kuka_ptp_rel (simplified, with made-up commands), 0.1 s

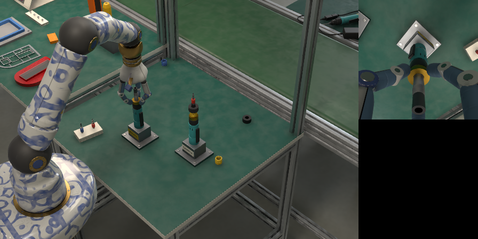R joints 4 30 31 102 -19 53 -71, 494 157 924, 1 0 -100, -28 96 0, 27, tips 0 -21 147, 19 11 146, -19 11 146. Torso joints 505. Base. Camera -258 -1103 2097, 45 61 -66, 79 -61 -3

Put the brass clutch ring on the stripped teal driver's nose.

GRIP(29.3)
SET_thumb({thumb_x 0.0, thumb_y -0.9, thumb_z 0.2})
SET_index({index_x 1.0, index_y 0.9, index_z 0.2})
SET_middle({middle_x -1.1, middle_y 0.4, middle_z 0.2})
